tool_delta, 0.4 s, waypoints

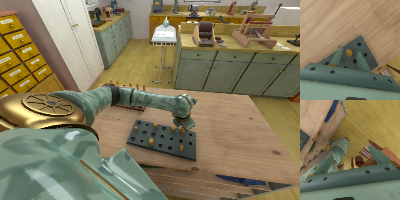R 444 244 -117, -1 100 1, 70 1 -71, 110. L 177 533 349, 27 95 15, 50 0 -87, 42. Base. Camera 613, 0 70 72, 100 0 0

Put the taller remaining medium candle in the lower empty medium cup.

R500500500 L493500521500500500500 B500500500
